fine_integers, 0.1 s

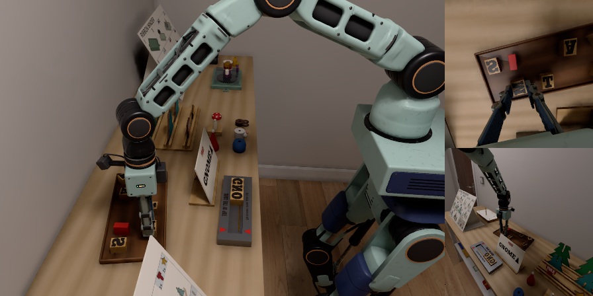R 602 162 840, -1 0 -100, 19 -98 0, 33. Base. Camera 406 771 1489, 4 -82 -57, -100 -6 3
60164,16203,84049,-31240,-3062,82,3284,0,0,0

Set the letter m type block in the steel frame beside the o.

60164,16203,84949,-31240,-3061,82,0,-3,10,3
